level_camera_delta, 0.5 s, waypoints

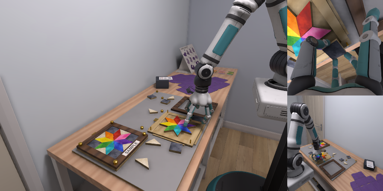R 269 457 742, 1 100 0, 85 0 -53, 56, tips 0 -35 146, 104 -34 137, 21 29 147, -21 29 147, -106 -34 135. Base. Camera 520, -1 40 92, 100 3 0

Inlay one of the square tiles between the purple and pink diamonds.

R500515501499501500485t500502499i504498496m499499500r501498500l500500500 B500500500
